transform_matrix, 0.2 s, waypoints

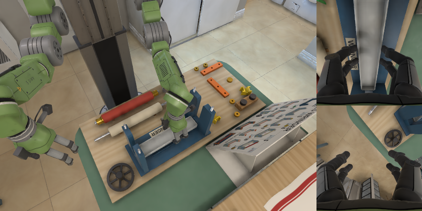R 520 -356 259, 0 0 -100, 66 75 0, 90, tips 18 -53 147, 18 53 146, -18 53 146, -18 -53 146. L 573 39 59, -1 -1 -100, 100 1 -1, 51, tips 18 33 146, 18 -34 146, -18 -34 147, -18 33 147. Base. Camera 851 -181 800, -48 26 -83, 51 86 -3
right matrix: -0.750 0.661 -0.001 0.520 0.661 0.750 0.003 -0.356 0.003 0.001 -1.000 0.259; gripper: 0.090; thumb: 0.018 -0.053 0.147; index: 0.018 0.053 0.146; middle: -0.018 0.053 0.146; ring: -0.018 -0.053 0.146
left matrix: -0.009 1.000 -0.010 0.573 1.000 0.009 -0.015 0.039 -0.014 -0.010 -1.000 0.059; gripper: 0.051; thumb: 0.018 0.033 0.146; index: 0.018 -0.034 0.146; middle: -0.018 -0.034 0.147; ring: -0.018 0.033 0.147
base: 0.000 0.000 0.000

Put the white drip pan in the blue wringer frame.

right matrix: -0.750 0.661 -0.002 0.520 0.661 0.750 0.003 -0.356 0.003 0.001 -1.000 0.259; gripper: 0.091; index: 0.018 0.053 0.147; middle: -0.018 0.053 0.147; ring: -0.018 -0.053 0.147
left matrix: -0.009 1.000 -0.003 0.577 1.000 0.009 -0.016 0.040 -0.016 -0.003 -1.000 0.060; gripper: 0.035; thumb: 0.018 0.028 0.145; index: 0.018 -0.026 0.145; middle: -0.018 -0.027 0.146; ring: -0.018 0.026 0.145
